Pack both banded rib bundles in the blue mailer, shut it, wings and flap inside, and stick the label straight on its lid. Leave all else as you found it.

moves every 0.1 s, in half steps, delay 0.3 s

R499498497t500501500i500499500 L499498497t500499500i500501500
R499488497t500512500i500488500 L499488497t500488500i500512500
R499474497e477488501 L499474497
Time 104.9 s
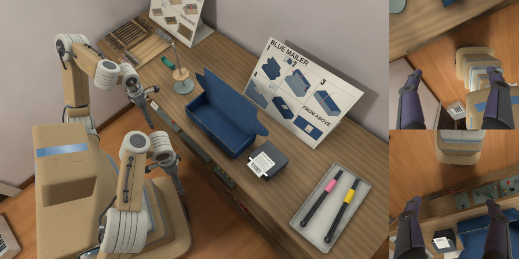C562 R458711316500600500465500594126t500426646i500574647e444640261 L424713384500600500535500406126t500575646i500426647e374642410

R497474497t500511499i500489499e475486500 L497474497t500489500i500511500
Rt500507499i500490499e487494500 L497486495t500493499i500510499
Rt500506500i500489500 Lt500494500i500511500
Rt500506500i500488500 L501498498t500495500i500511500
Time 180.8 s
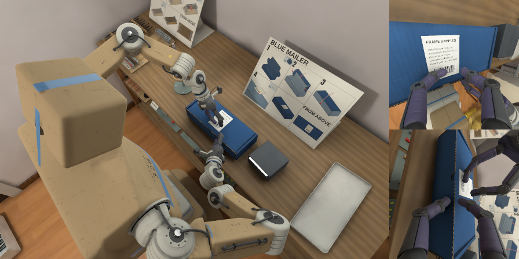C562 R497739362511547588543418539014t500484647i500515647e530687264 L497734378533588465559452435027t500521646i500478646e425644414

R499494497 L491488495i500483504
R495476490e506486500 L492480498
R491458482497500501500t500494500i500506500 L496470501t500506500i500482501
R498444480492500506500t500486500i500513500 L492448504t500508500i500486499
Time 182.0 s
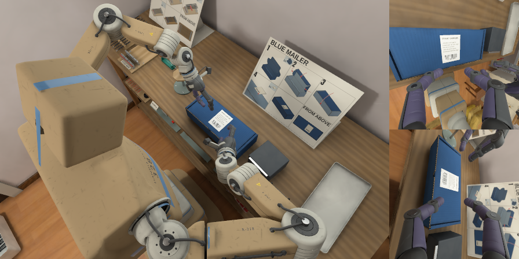C562 R508713355499562578557436551040t500471646i500528647e542649258 L484711392533587464559451436042t500529646i500471646e407629423

hold
L497498501
hold
hold
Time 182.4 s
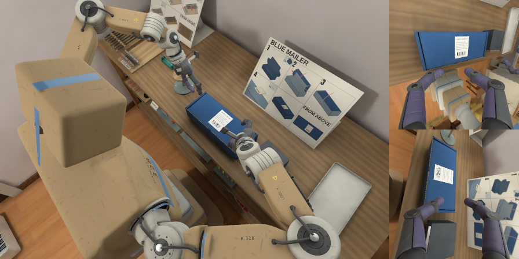C562 R517704353493569572563447557040t500471646i500528647e541639253 L476705402533587464559451436041t500529646i500472646e398625425

hold
hold
R497498497
hold
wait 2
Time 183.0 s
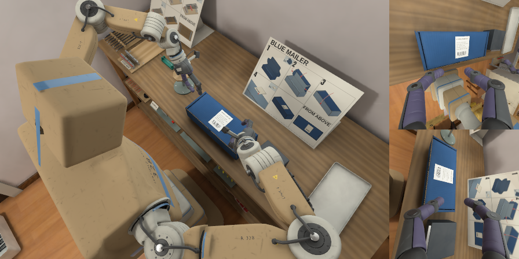C562 R517704353493570571563448557040t500471646i500528647e541638254 L476705402533588464559452435041t500529646i500472646e398625425

hold
hold
hold
hold
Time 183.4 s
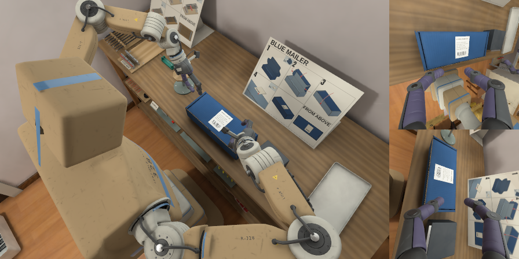C562 R517704353493570571563448557040t500471646i500528647e541638254 L476705402533588464559452435041t500529646i500472646e399625425

hold
hold
hold
hold
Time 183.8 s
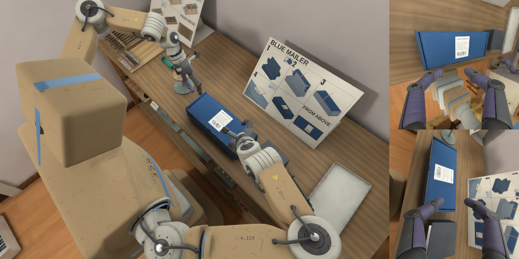C562 R517704353493570571563448557040t500471646i500528647e541639254 L476705402533588464559452435041t500529646i500472646e399625425

done
